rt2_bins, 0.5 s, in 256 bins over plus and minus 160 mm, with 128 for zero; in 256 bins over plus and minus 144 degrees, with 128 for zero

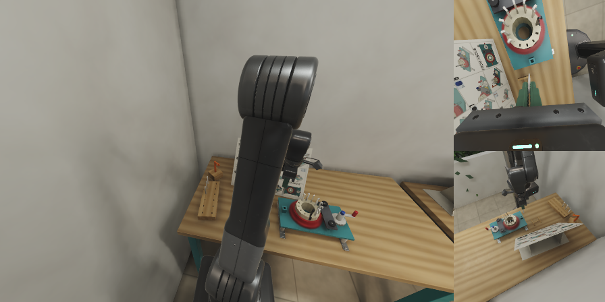R 423 -202 1048, 0 1 -100, -95 31 0, 4. Base. Camera -82 8 1562, 82 8 -57, 10 -100 0

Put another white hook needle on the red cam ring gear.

0 125 67 107 128 128 114 255 128 128 128
